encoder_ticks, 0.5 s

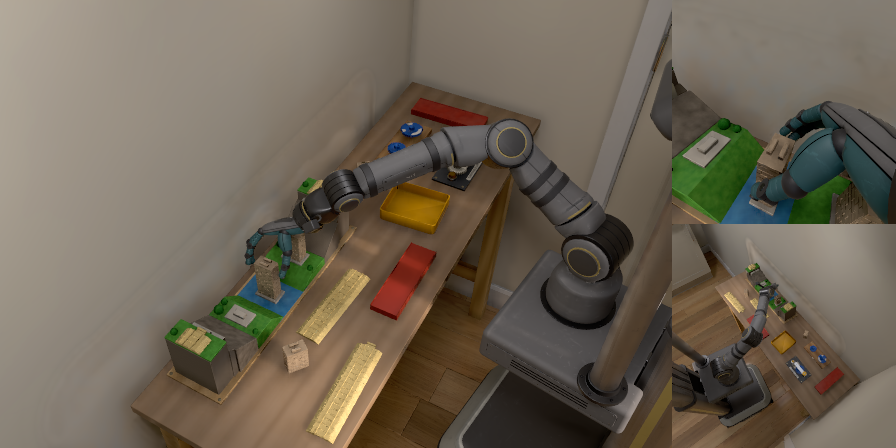R joints 4 51 61 77 120 -29 -111, 550 392 90, -9 57 -82, 99 16 0, 61, tips 13 2 105, 17 76 105, 3 76 105. Torso joints 408. Base. Camera -119 992 1095, 45 -54 -71, -78 -62 -2
2099,2630,2747,2920,3413,1712,788,61,13,2,105,17,76,105,3,76,105,408,0,0,2048

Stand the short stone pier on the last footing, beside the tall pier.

2108,2624,2785,2893,3438,1667,750,62,13,1,104,17,76,105,3,77,105,408,0,0,2048
